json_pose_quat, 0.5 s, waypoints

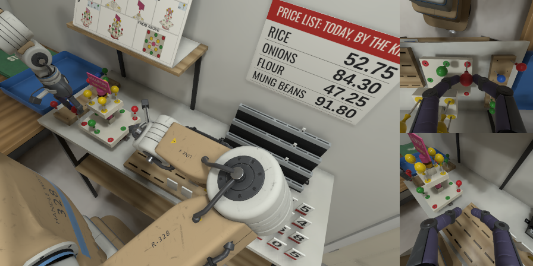R 412 3 1071, 45 62 -64, 81 -59 0, 17, tips 0 -17 146, 0 17 146. L 317 280 1012, 15 1 -99, -20 98 -2, 21, tips 0 19 146, 0 -19 147. Base. Camera 118 -364 1617, 55 32 -77, 62 -78 12
{"right": {"position": [0.412, 0.003, 1.071], "rotation": [0.193, -0.808, -0.409, -0.377], "gripper": 0.017, "thumb": [0.000, -0.017, 0.146], "index": [0.000, 0.017, 0.146]}, "left": {"position": [0.317, 0.280, 1.012], "rotation": [0.077, -0.102, 0.992, -0.004], "gripper": 0.021, "thumb": [0.000, 0.019, 0.146], "index": [0.000, -0.019, 0.147]}, "base": [0.000, 0.000, 0.000]}

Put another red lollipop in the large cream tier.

{"right": {"position": [0.412, 0.004, 1.071], "thumb": [0.000, -0.017, 0.145]}, "left": {"position": [0.328, 0.171, 1.009], "rotation": [0.095, -0.035, 0.995, 0.009], "gripper": 0.007, "thumb": [0.000, 0.011, 0.143], "index": [0.000, -0.006, 0.143]}, "base": [0.000, 0.000, -0.001]}
